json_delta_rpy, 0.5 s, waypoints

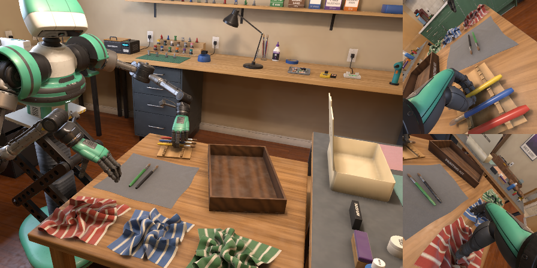R 464 -298 871, 0 1 -100, 94 34 1, 96, tips 15 -12 123, 21 106 124, 4 106 125, -13 107 122, -28 104 102. L 522 188 769, -1 -1 -100, -25 97 -1, 8, tips 15 -35 124, 23 -58 125, 6 -58 125, -10 -41 58, -22 -41 53. Base. Camera 1040 -1003 1425, -29 86 -42, 94 34 4

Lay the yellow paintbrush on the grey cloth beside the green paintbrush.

{"right": {"position": {"x": 0.1, "y": 0.1, "z": 0.2}}, "left": {"position": {"x": -2.8, "y": -8.8, "z": 32.4}, "rotation": {"roll": 0.2, "pitch": 0.1, "yaw": 2.6}, "grip": 0.00, "thumb": {"thumb_x": 1.0, "thumb_y": -4.5, "thumb_z": -1.4}, "index": {"index_x": -0.4, "index_y": 1.4, "index_z": -0.2}, "middle": {"middle_x": -0.1, "middle_y": 2.7, "middle_z": -1.0}, "ring": {"ring_x": -0.1, "ring_y": -0.2, "ring_z": -0.1}, "little": {"little_x": 0.3, "little_y": 0.0, "little_z": -0.2}}, "base": {"forward": 0.0, "left": 0.1, "turn_left": 0.0}}
